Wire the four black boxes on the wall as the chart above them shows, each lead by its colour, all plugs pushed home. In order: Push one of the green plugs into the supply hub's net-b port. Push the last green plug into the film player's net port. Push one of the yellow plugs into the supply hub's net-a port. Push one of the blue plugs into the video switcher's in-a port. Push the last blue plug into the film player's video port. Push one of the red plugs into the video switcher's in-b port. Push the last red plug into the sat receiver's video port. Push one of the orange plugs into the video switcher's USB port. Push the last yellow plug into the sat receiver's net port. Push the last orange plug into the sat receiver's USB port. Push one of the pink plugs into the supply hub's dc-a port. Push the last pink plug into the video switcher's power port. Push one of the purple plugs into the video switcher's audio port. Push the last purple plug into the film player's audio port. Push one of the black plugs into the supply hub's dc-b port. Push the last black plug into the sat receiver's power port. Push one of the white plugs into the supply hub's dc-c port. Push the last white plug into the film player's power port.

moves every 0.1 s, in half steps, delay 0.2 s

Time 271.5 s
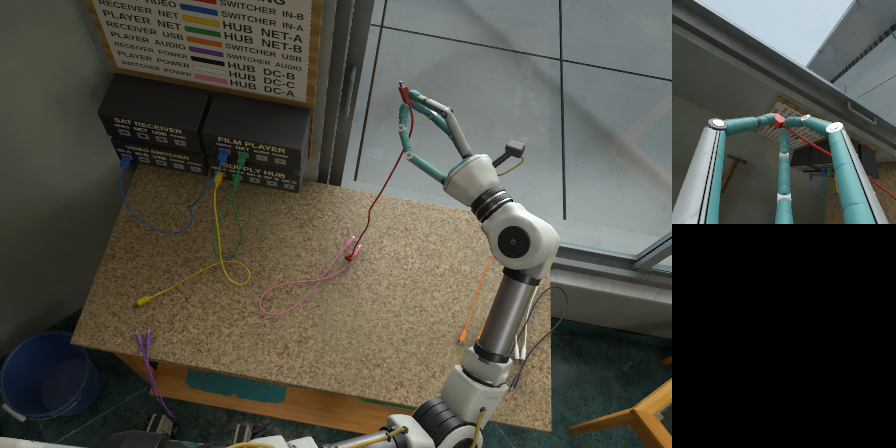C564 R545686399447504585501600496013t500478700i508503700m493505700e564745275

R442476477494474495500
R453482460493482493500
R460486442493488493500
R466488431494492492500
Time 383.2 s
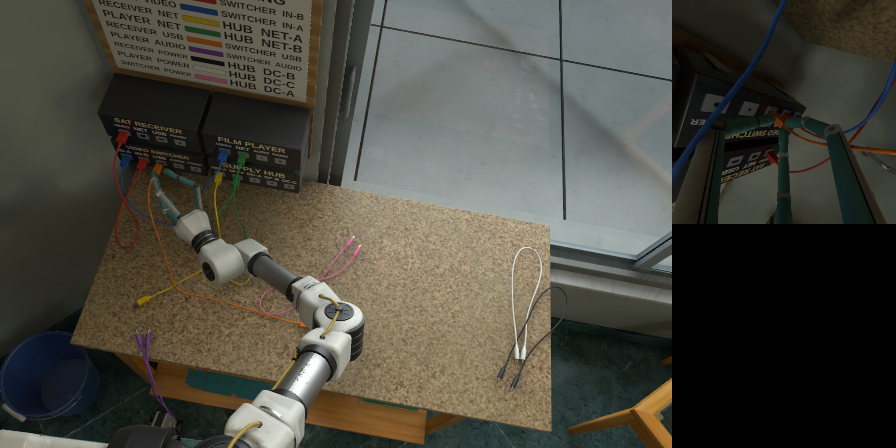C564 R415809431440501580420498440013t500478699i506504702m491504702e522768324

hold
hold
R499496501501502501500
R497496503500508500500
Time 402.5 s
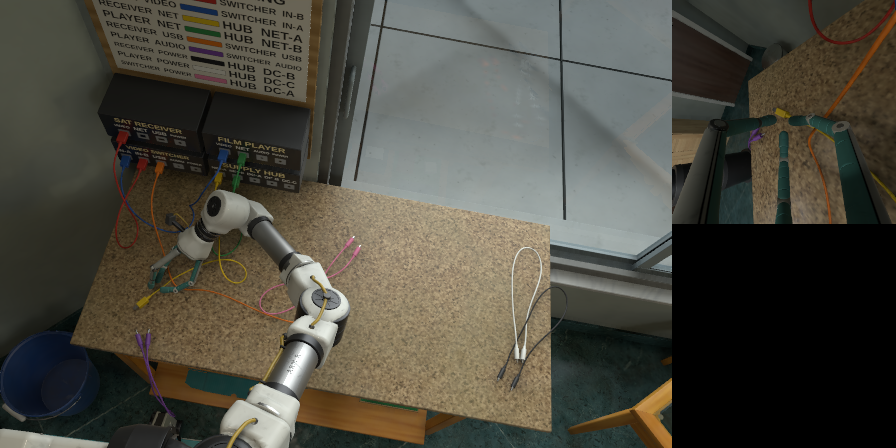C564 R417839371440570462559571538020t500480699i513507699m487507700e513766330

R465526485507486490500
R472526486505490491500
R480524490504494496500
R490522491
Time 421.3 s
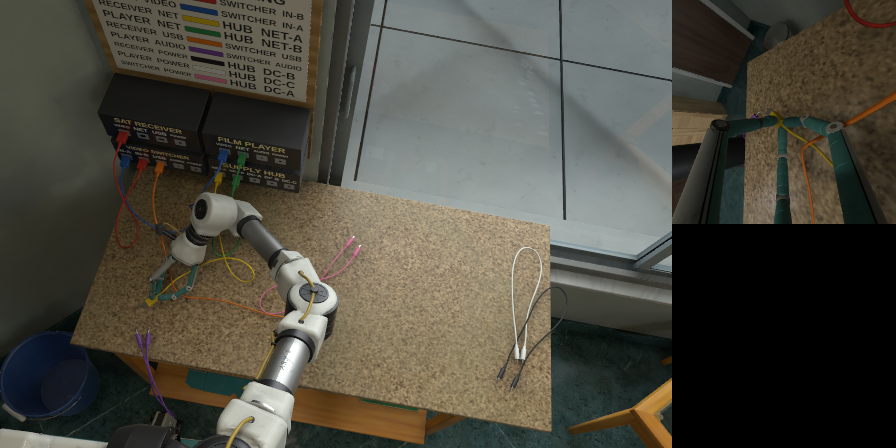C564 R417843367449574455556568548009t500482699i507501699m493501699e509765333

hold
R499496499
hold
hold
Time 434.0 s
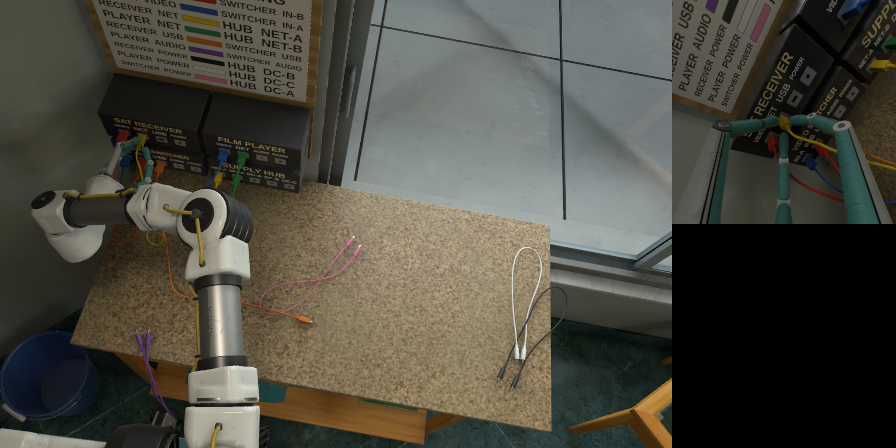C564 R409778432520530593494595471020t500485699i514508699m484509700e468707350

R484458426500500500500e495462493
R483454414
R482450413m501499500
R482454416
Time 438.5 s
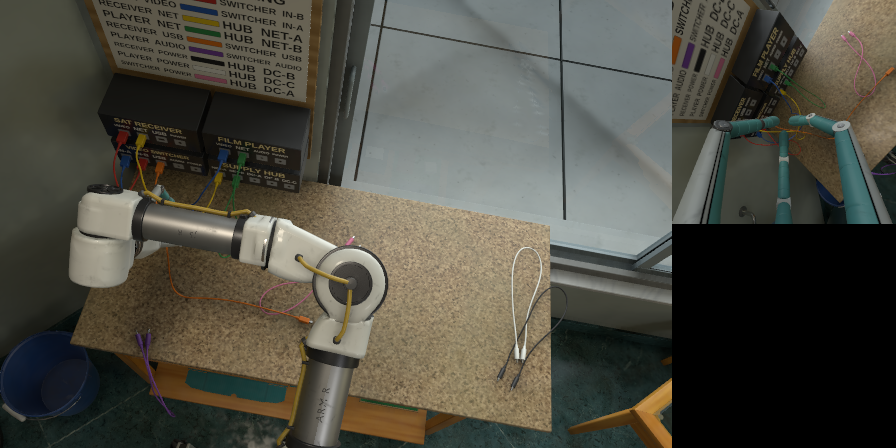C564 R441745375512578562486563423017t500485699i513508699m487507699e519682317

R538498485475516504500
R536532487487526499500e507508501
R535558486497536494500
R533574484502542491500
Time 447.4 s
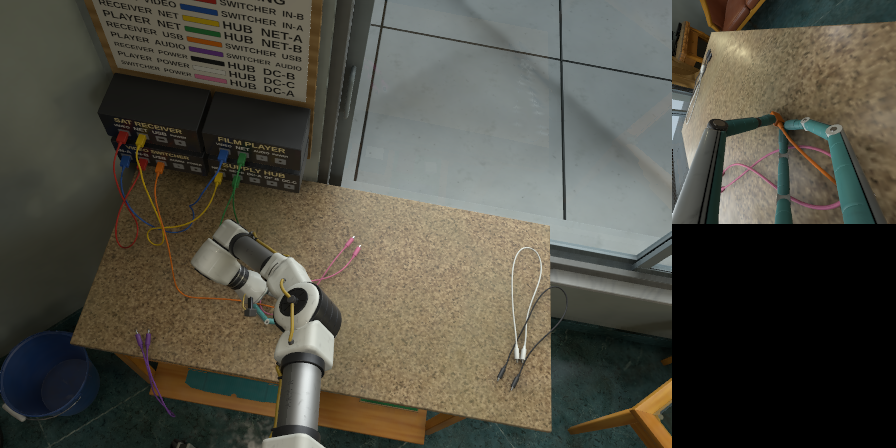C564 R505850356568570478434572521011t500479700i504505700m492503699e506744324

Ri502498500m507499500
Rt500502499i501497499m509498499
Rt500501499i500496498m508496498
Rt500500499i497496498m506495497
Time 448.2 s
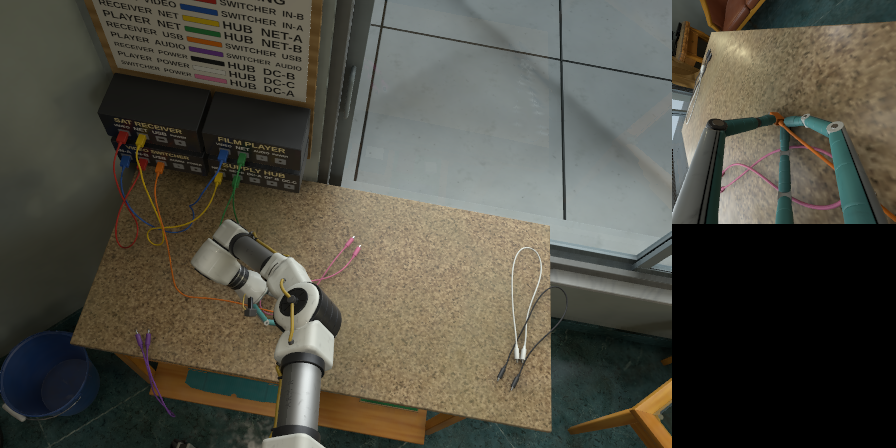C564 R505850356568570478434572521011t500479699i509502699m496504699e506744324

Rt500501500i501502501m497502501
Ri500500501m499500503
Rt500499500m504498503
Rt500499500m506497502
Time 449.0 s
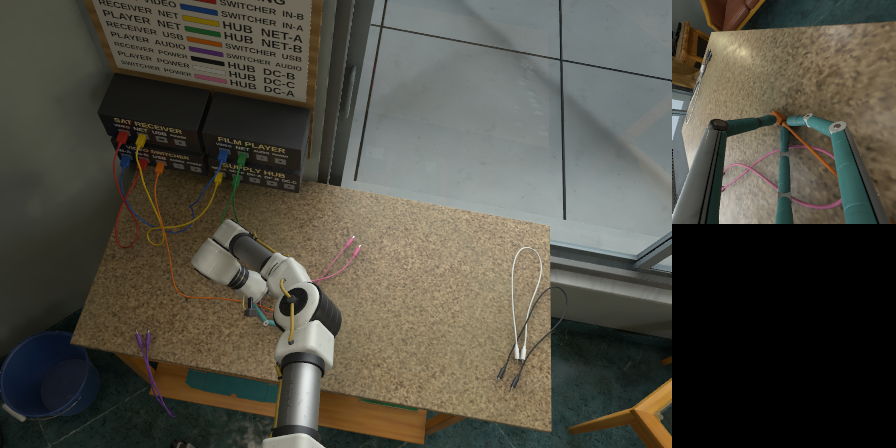C564 R505850356568570478434572521014t500480700i511505700m494505702e506744324

Rm493509498
Ri497499499m492508497
Ri499500499m490507499
Ri501500500m491505502
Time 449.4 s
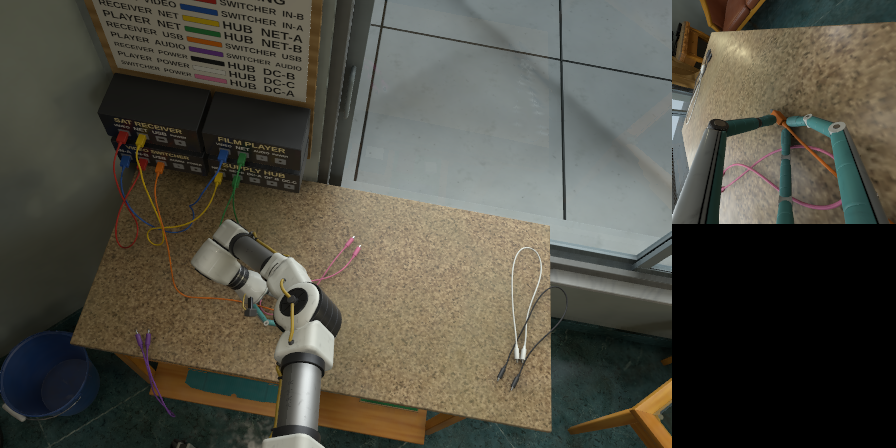C564 R505850356568569478434572521016t500480700i510505700m492509699e506744324

R499496499503500500500m497500504
R499494499m507493503
R501494499m508493502
Rm509493502
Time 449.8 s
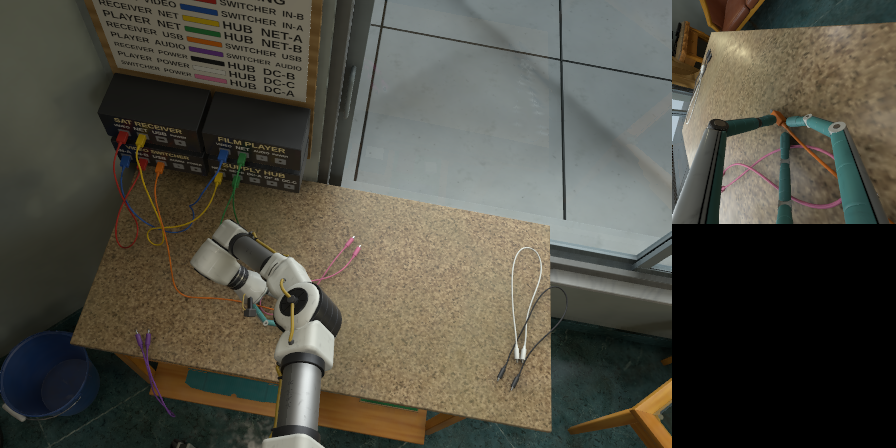C564 R504849356568570478434572521019t500480700i510505700m486509699e507744324

Ri501501500m500500501
Ri500501500m497503499
Rm493506498
Rm496503499
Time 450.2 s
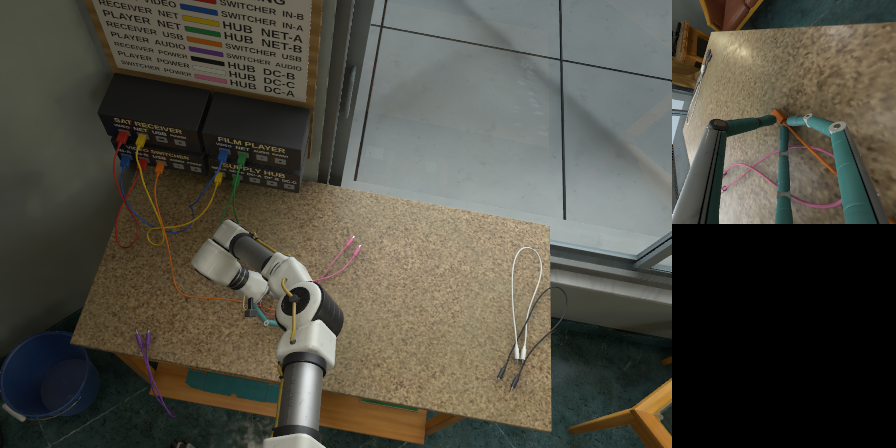C564 R505849356568570478434572521014t500480700i511505700m493504701e507743324

Rm498501500
Ri495497500m506495500
hold
hold
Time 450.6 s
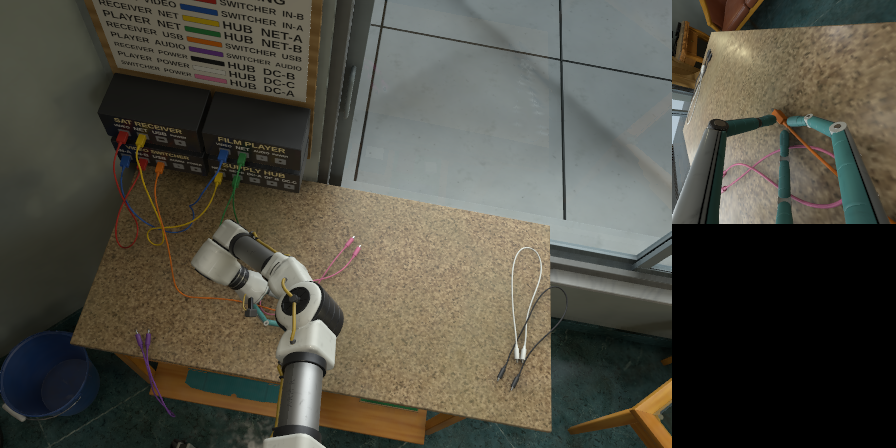C564 R505849356568570478434572521018t500480700i511506700m489508700e507743324

Ri496499499m504498499
Ri494499498m505498498
Ri492499497m507497498
Ri490500496m508497497
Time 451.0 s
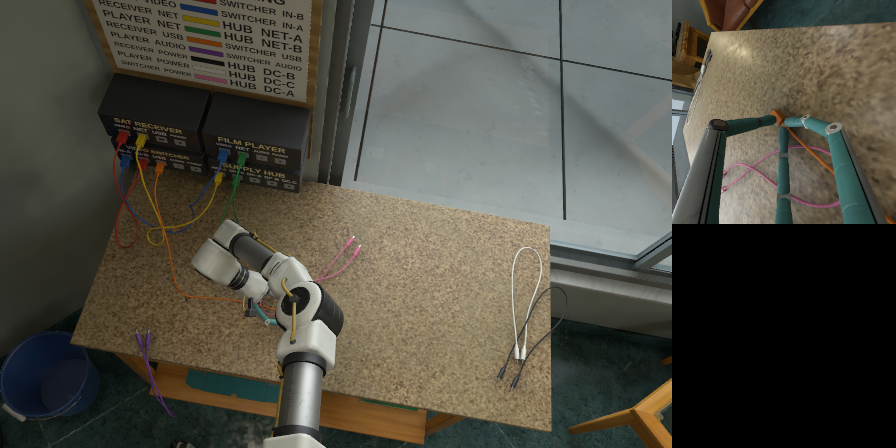C564 R505849356568570478434572521012t500480700i508503700m493504700e507743324

Ri489500495m510497496
Ri488501496m511498496
hold
hold
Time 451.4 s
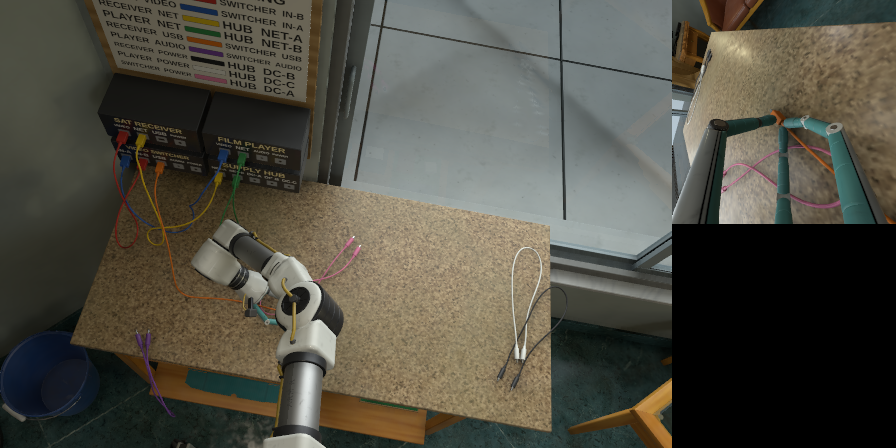C564 R505849356568570478434572521010t500480700i506503699m493503700e507743324

Ri506503500m493504500
Ri510505500m490505500
Ri512505499m488506499
Ri505502500m496502500
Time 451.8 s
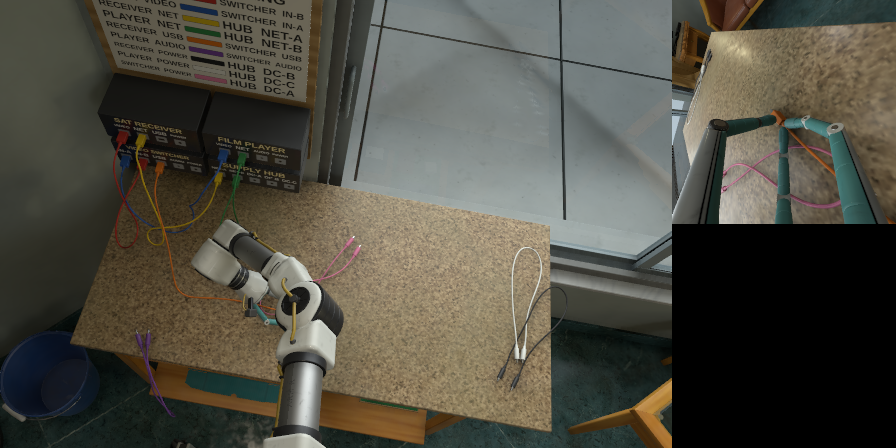C564 R505849356568570478434572521013t500480700i508505699m491505699e507743324

Ri498499500m503499500
Ri495498501m506498501
Rm504498500
Rm502499500
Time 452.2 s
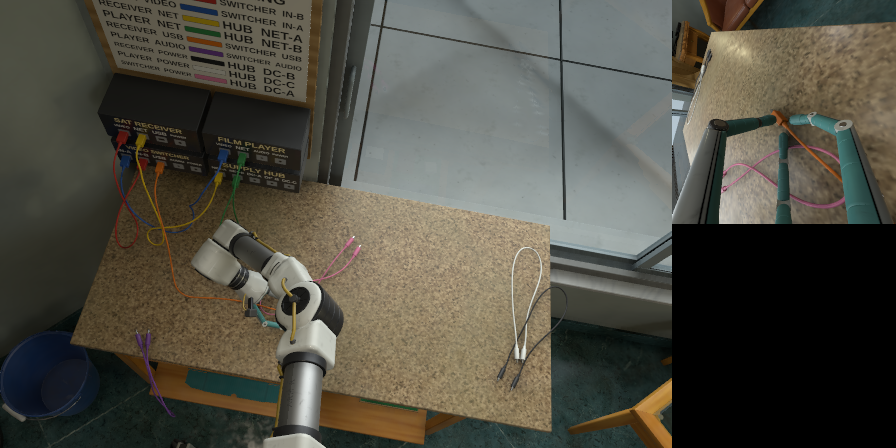C564 R505849356568570478434572521022t500480700i515507699m485508699e507743324

Ri499500500
hold
hold
R501498496
R504500496
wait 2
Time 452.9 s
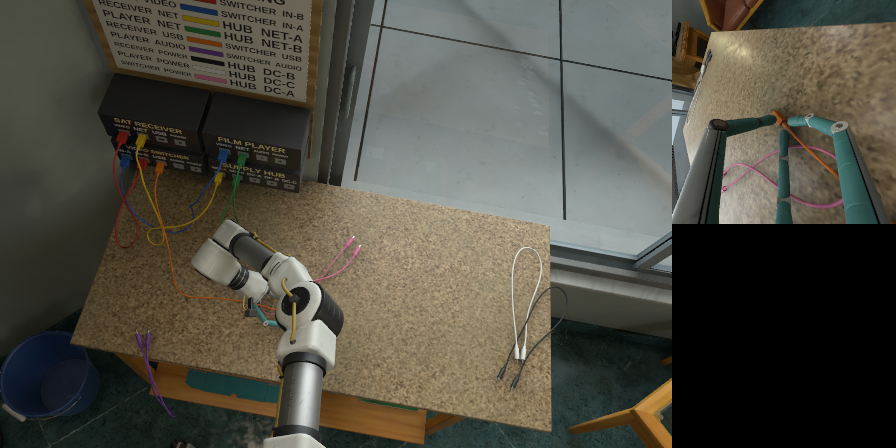C564 R505849356568570478434572521018t500480700i512506699m488506700e507743324

R500498497
hold
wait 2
Ri494497500m506497500
hold
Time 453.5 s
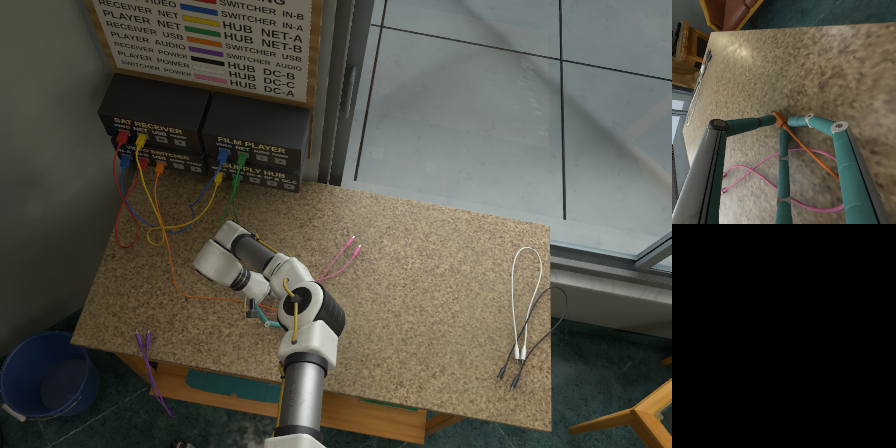C564 R506849355568570478434572521018t500480700i512506699m488506700e508743324

hold
Ri495498500m505498499
Ri493497499m507497498
Ri490497498m509497498
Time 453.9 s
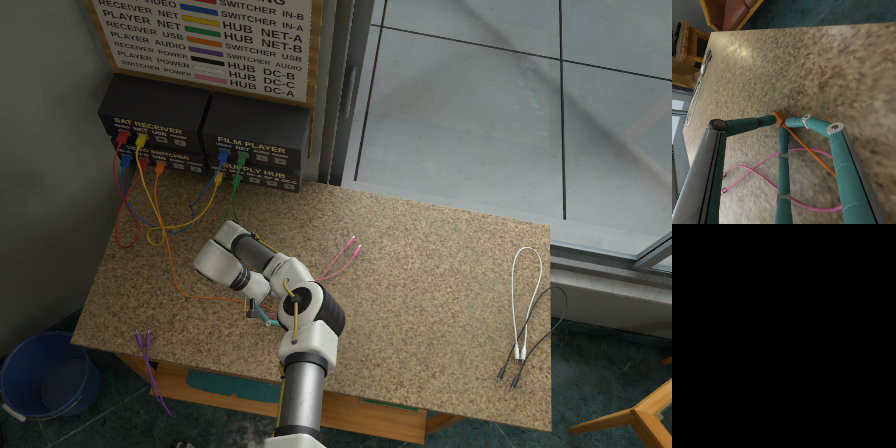C564 R506849355568570478434572521013t500480700i508504700m492504700e508743324

Ri489497497m511497497
Ri487498495m513497496
Ri486499494m515498494
hold
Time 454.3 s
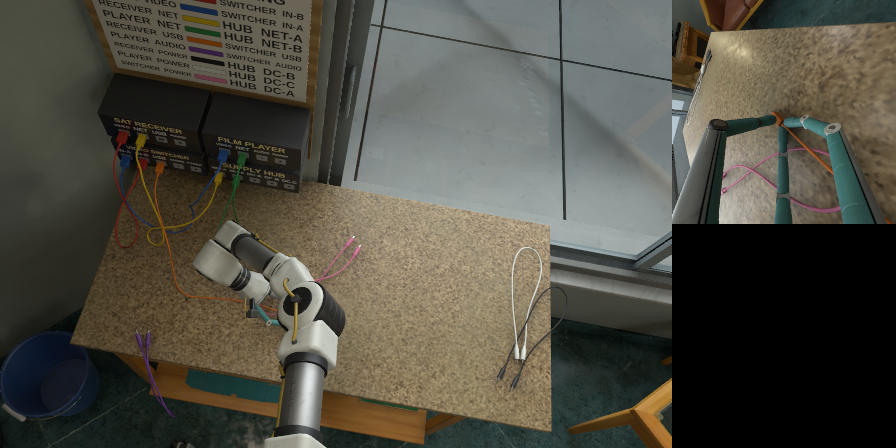C564 R506849355568570478434572521011t500480700i507502701m492503701e508743324

hold
hold
R499494499
R497488500
R494476500
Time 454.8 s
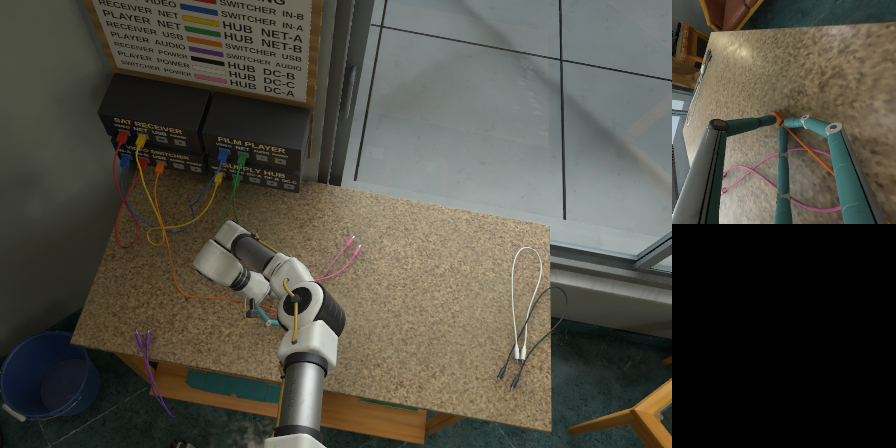C564 R506849355568570478434572521010t500480700i507503700m493503700e508743324

R490464499
R486452501
R485448502
R486452503
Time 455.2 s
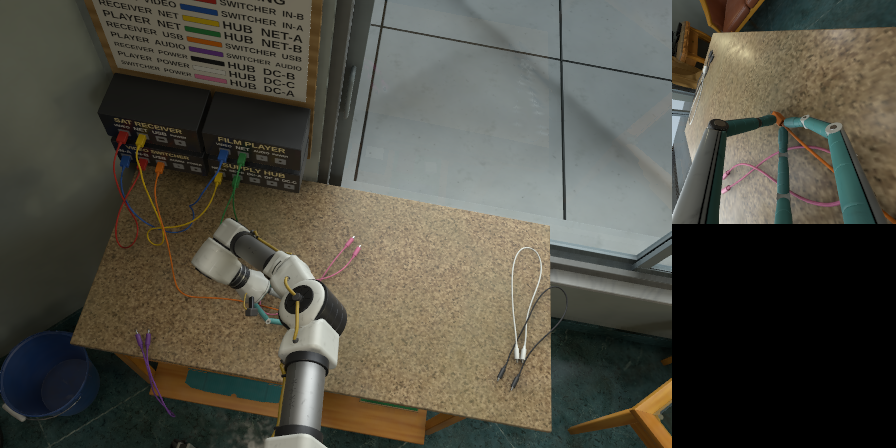C564 R505846356568570479434572522010t500480700i507503700m493503700e509741324

R489462501
R493476499
hold
hold
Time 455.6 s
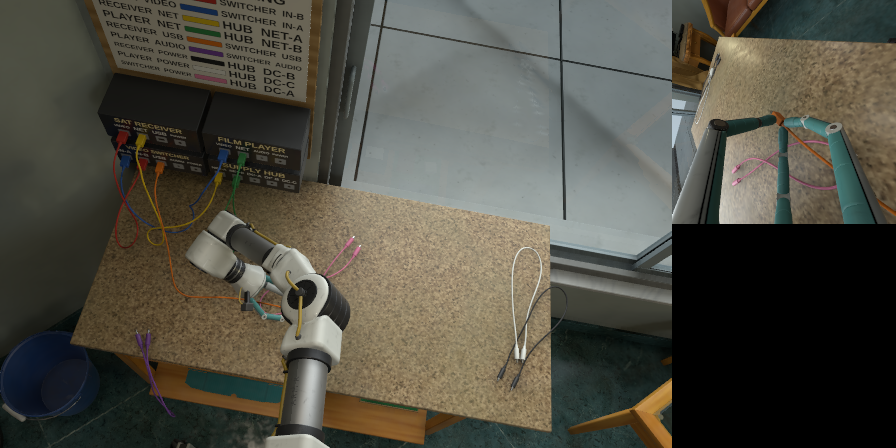C564 R503838356568570479433571522010t500480700i507503700m493503700e510736325

hold
R494492500499496504500
R490486502495492512500
R486476506492488520500
R482470508490484529500
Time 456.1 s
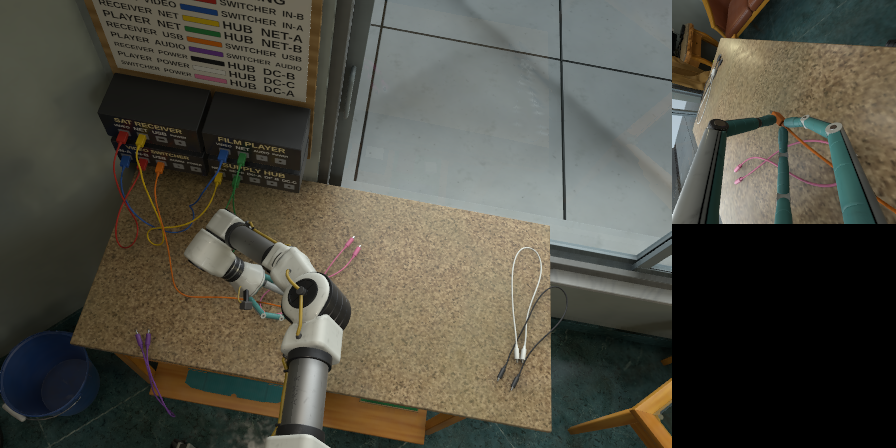C564 R503837356568570479433571521010t500480700i507503700m493503700e510735325

R478464512489482533500
R478464512488480537500
R477462514486480539500
R477464514488480540500
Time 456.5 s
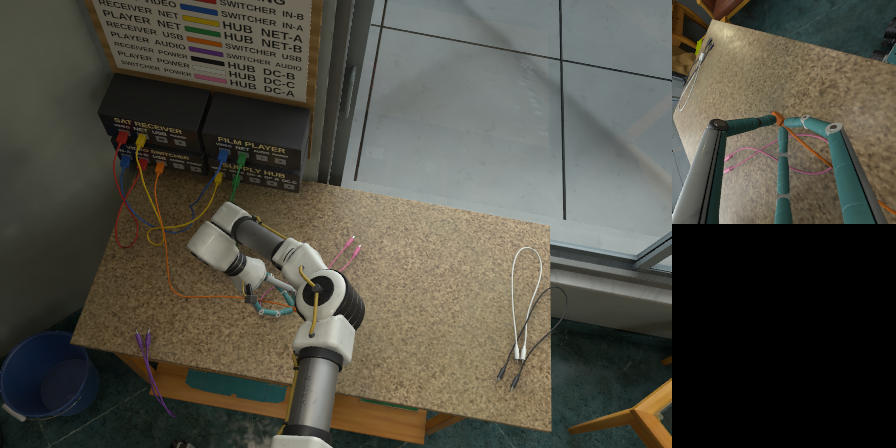C564 R499833358559579480422561511010t500480700i507503700m493503700e517730325

R477464514491480540500
R478464512495480538500
R479464511499480540500
R481466509502480540500
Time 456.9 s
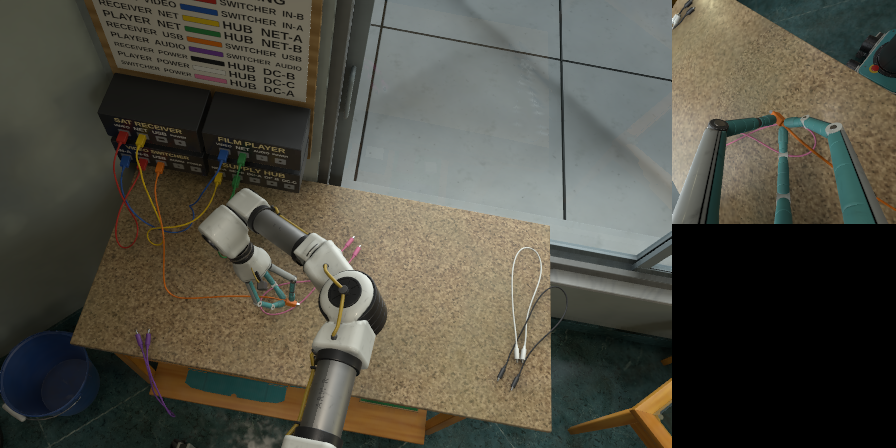C564 R494828361541589480409541496010t500480700i507503700m493503700e526726323

R481466509503480541500
R479468511503480541500
R479468511503480541500
R479468511505480539500e552504469
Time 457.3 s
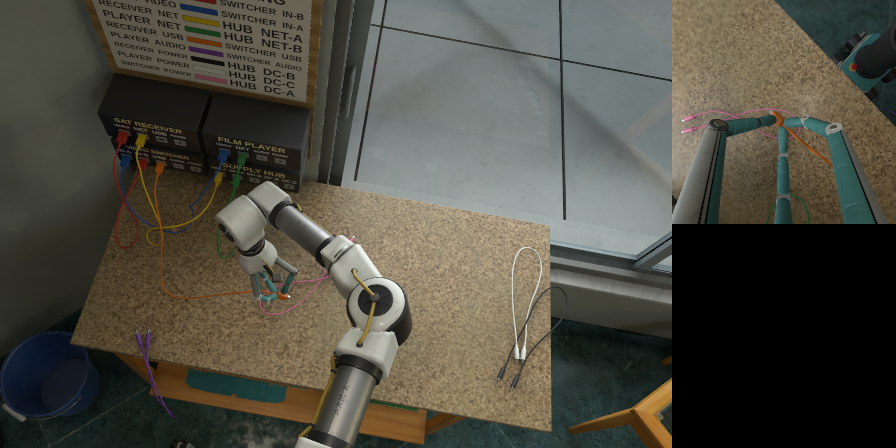C564 R490823363521596483403518484010t500480700i507503700m493503700e537724318

R481468509508480539500e551506468
R479468508510480539500
R479468508516482539500
R481470509519484539500
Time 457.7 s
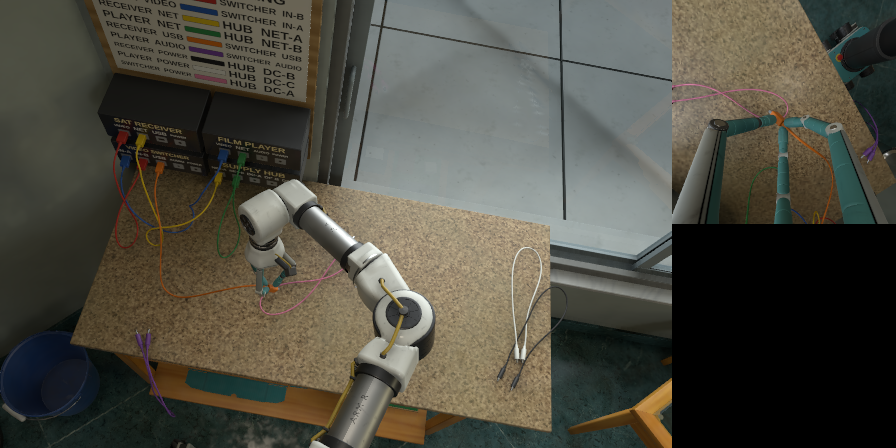C564 R485818366498599487404495472010t500480700i507503700m493503700e546724313

R481470509519484539500
R479470511519484539500
R478470510520484537500
R478470510522484539500
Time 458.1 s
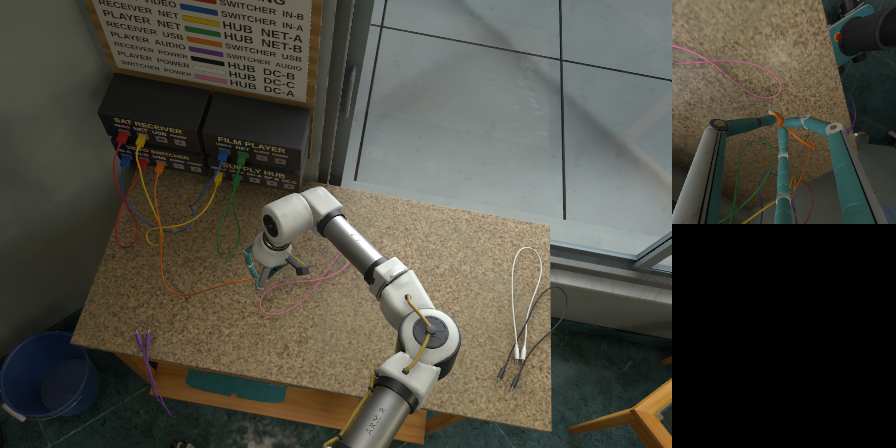C564 R480813368476597495411476460010t500480700i507503700m493503700e556727306

R476470508524486536500
R478470510527488536500
R475470510530490533500
R475470510531490531500
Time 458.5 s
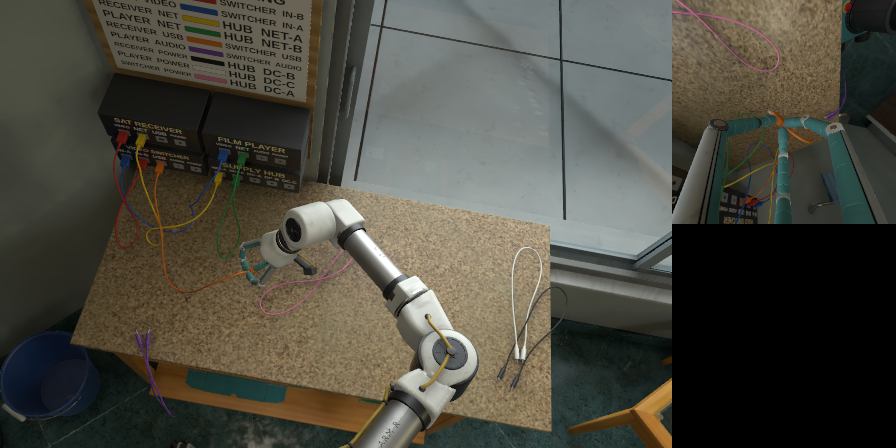C564 R475807371455589503423463448010t500480700i507503700m493503700e563732299

R472468510533490532500
R472470510534492531500
R472470510534492531500
R472470510535494529500
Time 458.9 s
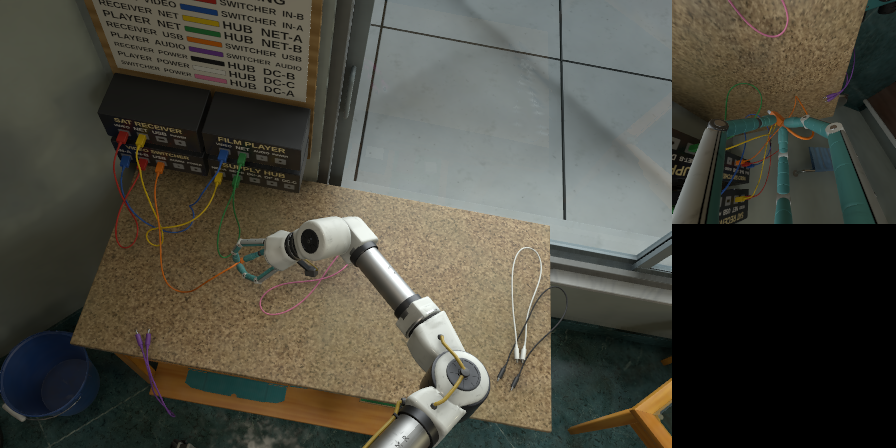C564 R469801373438577515435459436010t500480700i507503700m493503700e568739292

R469468510537496528500
R467470513538500527500
R461470513539502525500
R458476516539506522500
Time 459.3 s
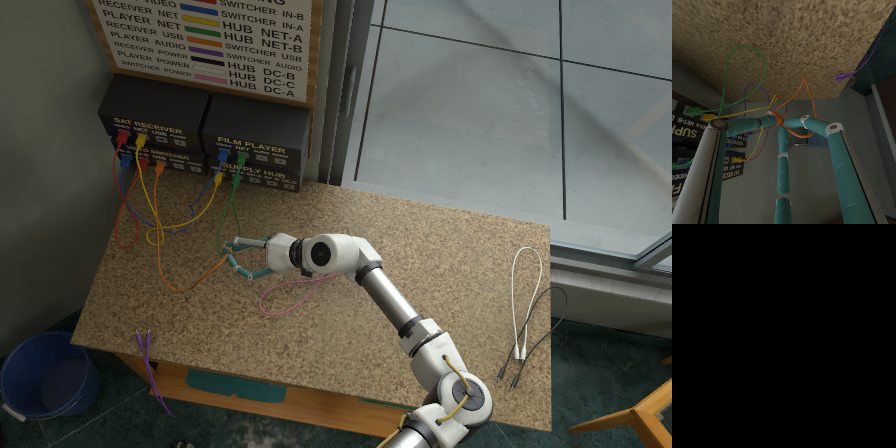C564 R464795376424560526445463425010t500480700i507503700m493503700e571747285

R450480519539510522500
R443486521539514519500
R437490521539518519500
R435492524539520519500
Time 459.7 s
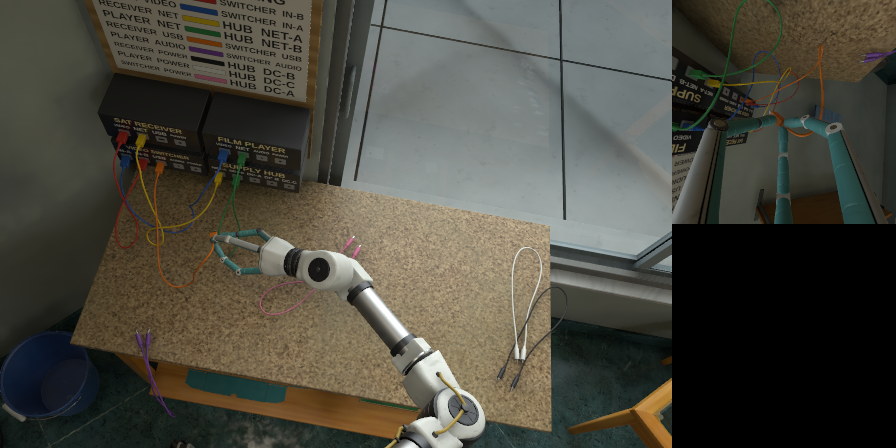C564 R457789380418541540448473419010t500480700i507503700m493503700e569758280

R432494527538522518500e431612478
R428492529536524517500
R422492532532528513500
R415490534527532509500
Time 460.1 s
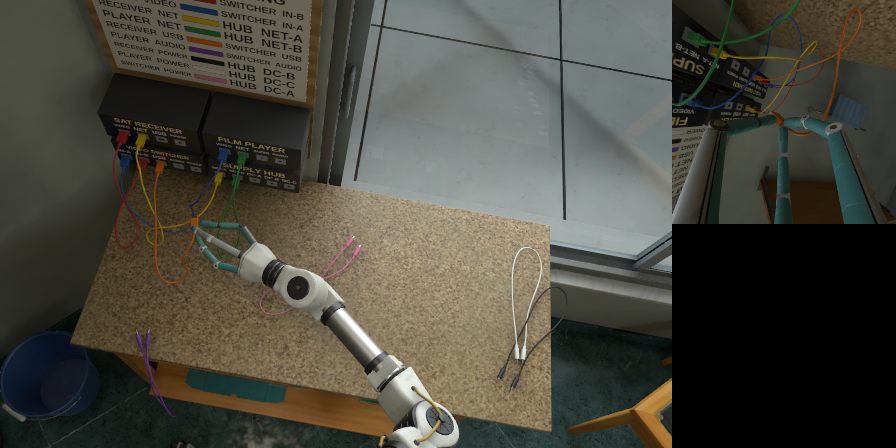C564 R446787386419520555442485420010t500480700i507503700m493503700e561774277

R406484538524536503500
R400482544520538499500
R408478551514536494500
R421484558509530490500
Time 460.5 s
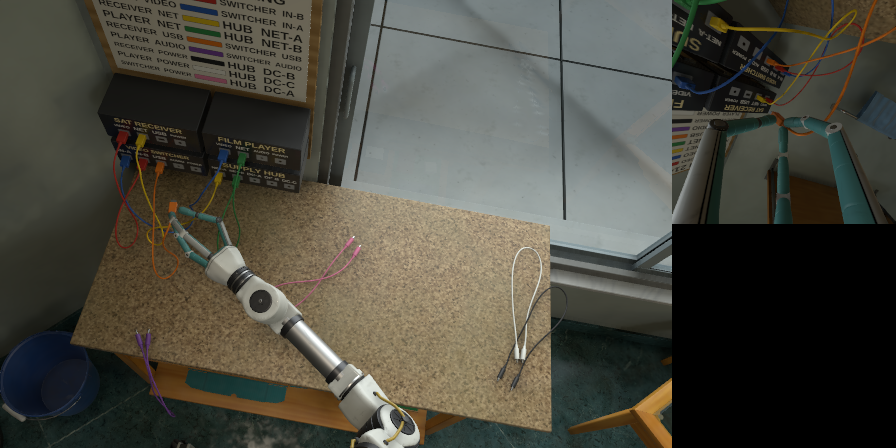C564 R432785393430504571429495430010t500480700i507503700m493503700e546787279

R451490566504522490500
R477494573501514493500
R498494577
R508496575
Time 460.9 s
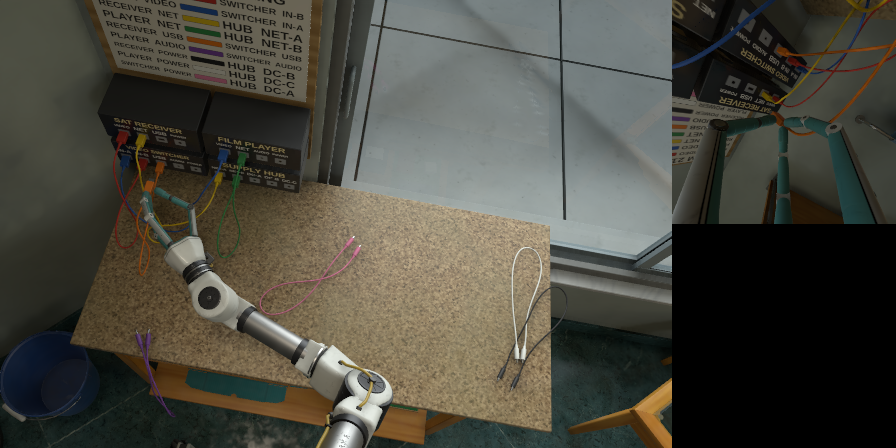C564 R419782404444501583417503444010t500480700i507503700m493503700e534781295

R509496562
R506498546
R504498525
hold
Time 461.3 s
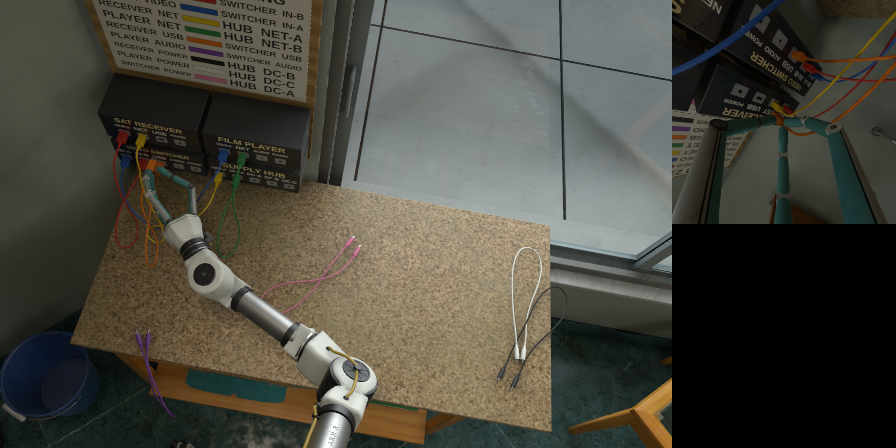C564 R419781417447502585416504447010t500480700i507503700m493503700e527780299

hold
hold
hold
hold
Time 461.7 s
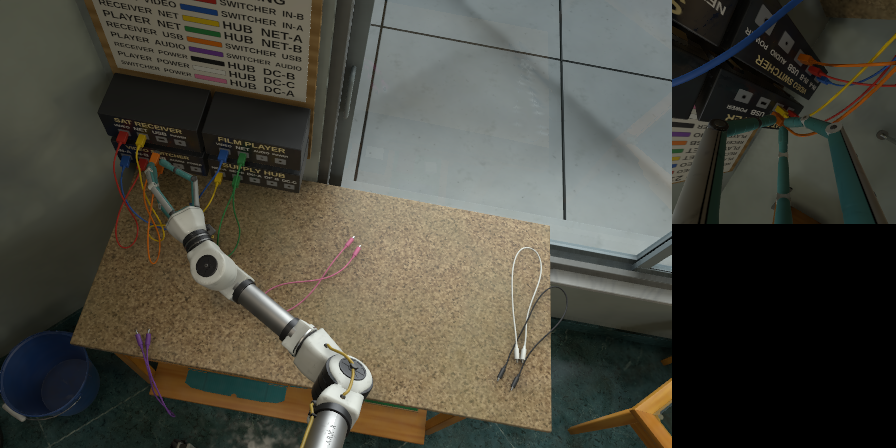C564 R420782421447502585416504447010t500480700i507503700m493503700e525780300

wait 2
R497496503501500499500
R499496507500500497500
R501496511500498494500
R502494515498498493500
R504494520497498492500
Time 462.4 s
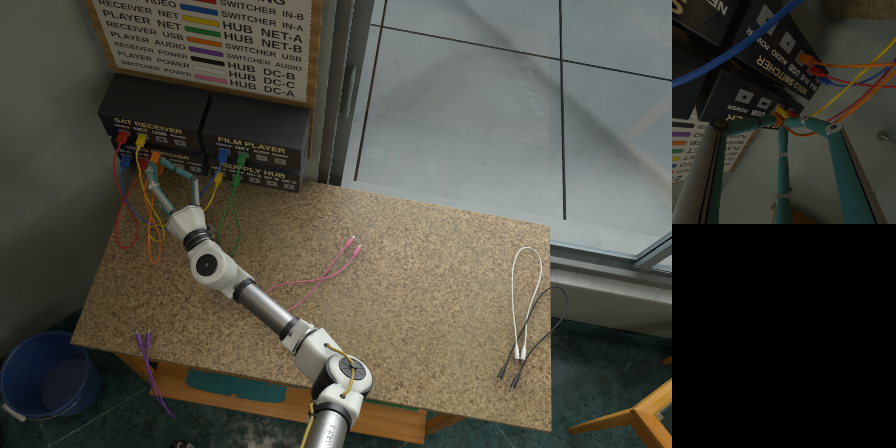C564 R420781422447502585416504447010t500480700i507503700m493502700e525780300

R504494522497500492500
R505496521497500492500
R502496518
R501494514498500496500
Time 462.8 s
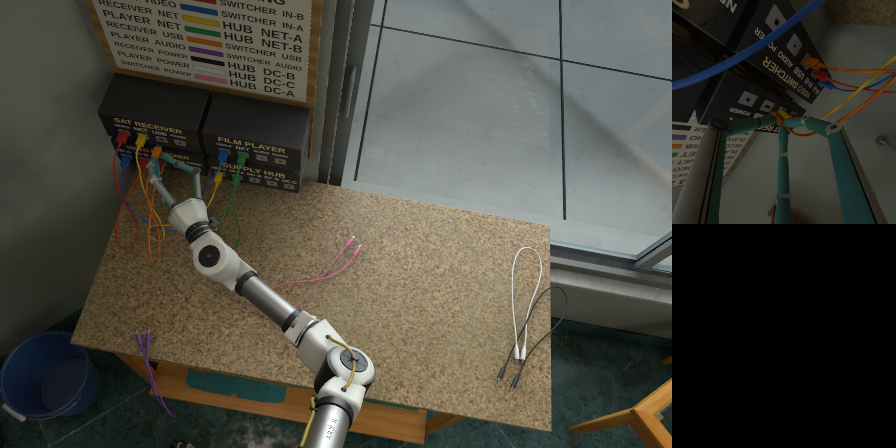C564 R421781425446505584416507446010t500480700i507503700m493503700e526775304

R495496509
R493494507
R493494507
R495496506
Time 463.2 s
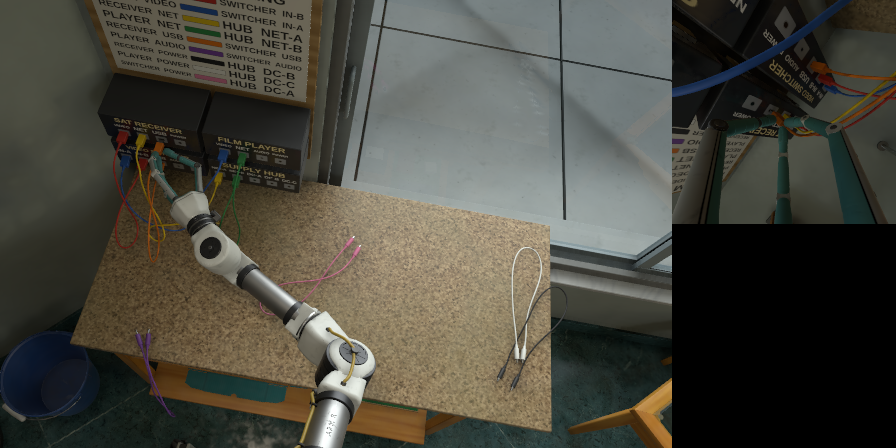C564 R421781428446508584417509446010t500480700i507503700m493502700e526772306

R496496504
R499498504
hold
R500498503
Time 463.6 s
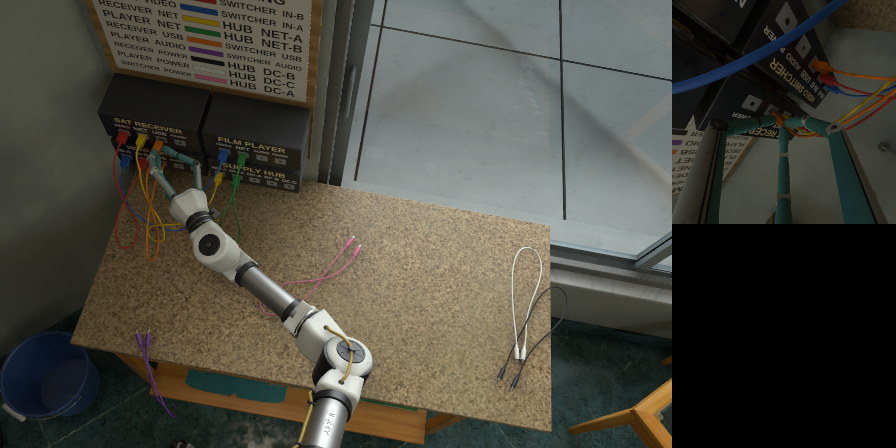C564 R421781429446508584417509445011t500480700i507504700m494503700e524772307

hold
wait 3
R499496501501504499500
R497496500501510499500e498490509
R494496500503520500500
